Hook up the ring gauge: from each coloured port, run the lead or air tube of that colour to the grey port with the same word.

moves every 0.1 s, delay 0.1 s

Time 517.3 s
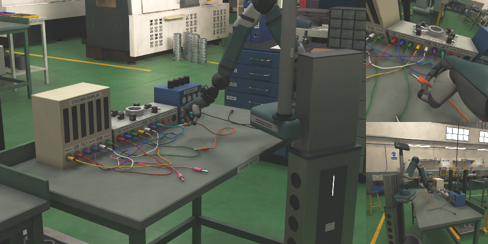C517 R504674819475587457436518574000t520534607i519554610m507544563e579547814

R493494530484529497500
R494497531484529497500
R495502531484530497500
R496506531485531497500
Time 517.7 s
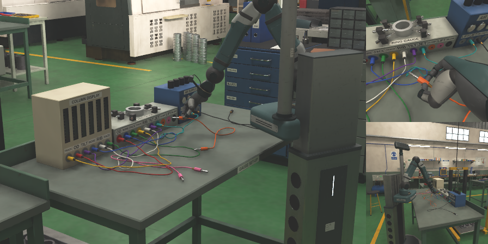C517 R500672830458577451474541587000t520534607i519554610m507544563e580547817

R496509532485531498500
R496511532486531498500
R497515532487530498500
R495518531489527498500
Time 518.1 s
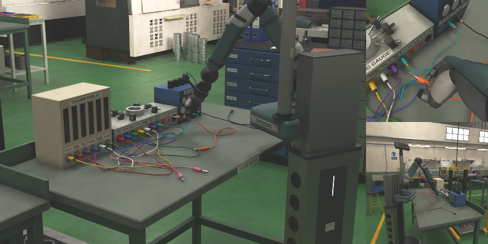C517 R498676843440568459515560578000t520534607i519554610m507544563e575550822

R491523526493519498500
R487525520497509499500
R485519516499503500500
R486511513500501500500
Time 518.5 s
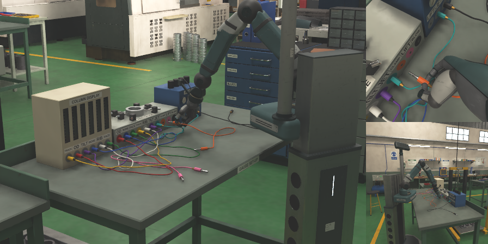C517 R493685853433566468534567566000t520534607i519554610m507544563e567558829

R492505508
hold
R500499501
hold
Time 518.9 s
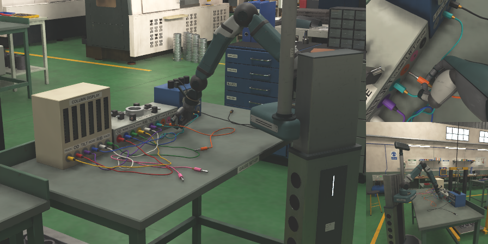C517 R490687856432567468534567566000t520534607i519554610m507544563e563562831

hold
R499500501500501502500
R497499503500503503500
R496499504500502502500
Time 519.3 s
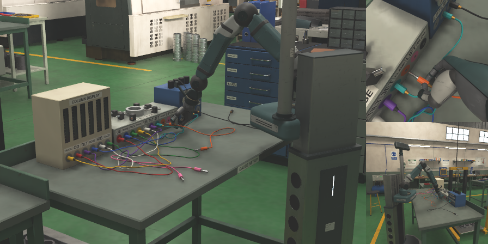C517 R489687857431565469534567566000t520534607i519554610m507544563e564562831

R495500504
R495500504
R495500504
hold
